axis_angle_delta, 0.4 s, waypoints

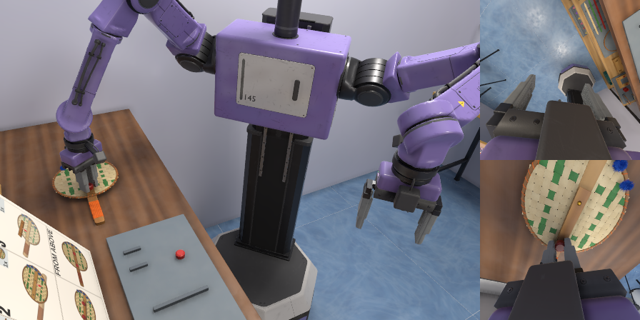R 400 -419 36, 0 0 -100, -98 20 0, 19. L 478 317 225, 0 0 -100, 0 -100 0, 94. Base. Camera 1048 184 712, -79 -22 -58, -31 95 6

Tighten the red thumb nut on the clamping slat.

right position: 0.0 0.0 -0.1; rotation: 0.00 0.00 -1.00 41.4; gripper: 0.0
left position: 0.0 -0.1 0.0
base: 0.0 0.0 0.0
